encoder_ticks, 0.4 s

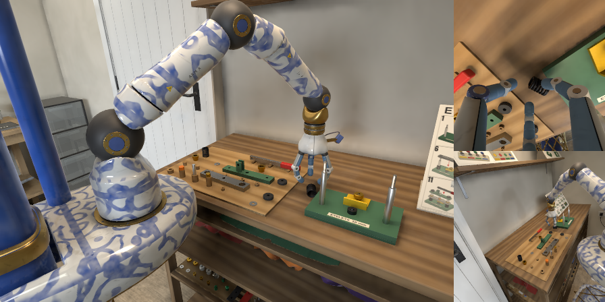R joints 19 48 6 85 -5 47 133, 577 -139 52, 0 1 -100, -82 -58 0, 47, tips 0 -32 147, 27 16 146, -28 16 147. Torso joints 535. Base. Camera -104 -559 464, 59 72 -38, 76 -65 -6
2264,2590,2113,3018,1989,2587,3562,47,0,-32,147,27,16,146,-28,16,147,535,0,0,2048

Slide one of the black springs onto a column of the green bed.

2257,2606,2108,3030,1990,2558,3567,47,0,-31,147,28,16,146,-28,16,147,535,0,0,2048
